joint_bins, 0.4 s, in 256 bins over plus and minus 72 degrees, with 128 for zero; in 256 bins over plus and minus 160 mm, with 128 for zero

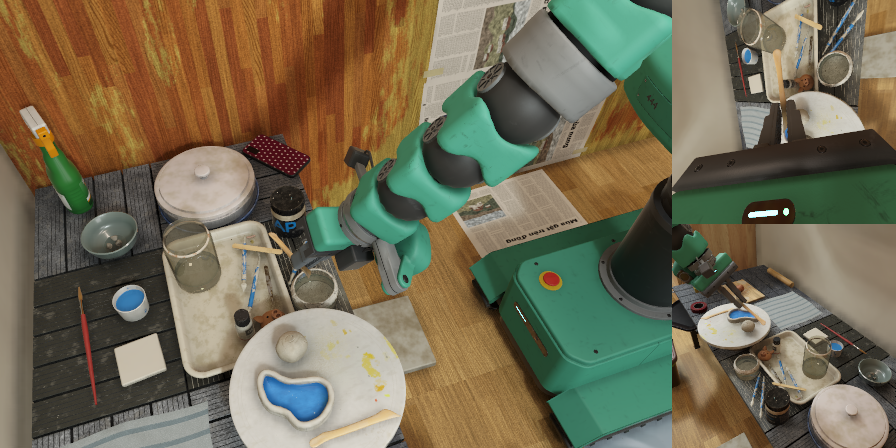R joints 10 18 -19 22 -32 5 -38, 726 -13 622, 50 -32 -81, -87 -16 -47, 9. Torso joints 110. Camera 819 414 1234, -19 -60 -78, -95 31 -1

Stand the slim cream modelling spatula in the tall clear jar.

133 130 138 124 143 129 149 18 128
